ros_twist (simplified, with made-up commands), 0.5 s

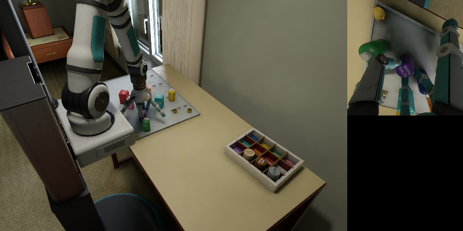R 329 183 60, 0 -1 -100, 55 83 -1, 36, tips 0 -26 146, 107 -35 135, 15 21 146, -15 21 146, -107 -35 134. Base. Camera -44 -661 799, 43 64 -64, 83 -55 0

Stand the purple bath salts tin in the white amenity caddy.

twist: {linear: {x: 0.001, y: -0.002, z: 0.024}, angular: {x: 0.00, y: 0.00, z: 0.00}}
gripper: {position: 0.021}
thumb: {thumb_x: 0.000, thumb_y: 0.000, thumb_z: 0.000}
index: {index_x: -0.009, index_y: 0.004, index_z: 0.008}
middle: {middle_x: 0.000, middle_y: 0.000, middle_z: 0.000}
ring: {ring_x: 0.000, ring_y: 0.000, ring_z: 0.000}
little: {little_x: 0.018, little_y: 0.007, little_z: 0.013}
cmd_vel: {linear: {x: 0.000, y: 0.000}, angular: {z: 0.000}}
